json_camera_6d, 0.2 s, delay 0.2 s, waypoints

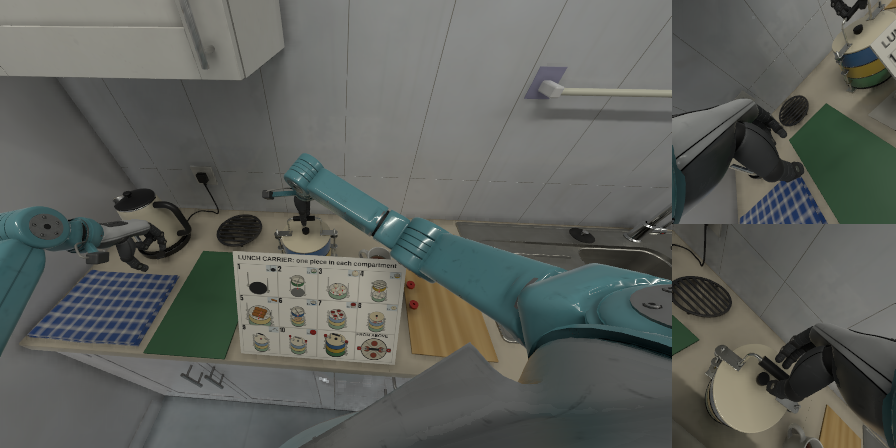R -94 -21 709, -4 77 64, -5 -64 77, 30, tips 15 24 124, 24 70 126, 7 69 126. L -442 77 575, 0 71 71, -16 70 -70, 30, tips 15 -16 124, 15 -78 125, 6 -44 74. Base. Head -26 45. Camera 721, 0 -71 -70
{"right": {"position": [-0.094, -0.021, 0.709], "rotation": [-0.998, -0.003, -0.061, -0.045, -0.641, 0.766], "gripper": 0.030, "thumb": [0.015, 0.024, 0.124], "index": [0.024, 0.070, 0.126], "middle": [0.007, 0.069, 0.126]}, "left": {"position": [-0.442, 0.077, 0.575], "rotation": [0.987, 0.109, -0.116, -0.159, 0.697, -0.699], "gripper": 0.030, "thumb": [0.015, -0.016, 0.124], "index": [0.015, -0.078, 0.125], "middle": [0.006, -0.044, 0.074]}, "base": [0.000, 0.000, 0.000], "head": [-0.451, 0.782]}

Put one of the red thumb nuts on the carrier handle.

{"right": {"position": [-0.074, -0.043, 0.688], "rotation": [-0.998, 0.002, -0.063, -0.050, -0.640, 0.766], "gripper": 0.039, "thumb": [0.015, 0.018, 0.124], "index": [0.024, 0.076, 0.126], "middle": [0.007, 0.075, 0.126]}, "left": {"position": [-0.441, 0.076, 0.575], "rotation": [0.987, 0.109, -0.116, -0.159, 0.697, -0.699], "gripper": 0.030, "thumb": [0.015, -0.016, 0.124], "index": [0.015, -0.079, 0.126], "middle": [0.006, -0.044, 0.074]}, "base": [0.000, 0.001, -0.001], "head": [-0.436, 0.782]}
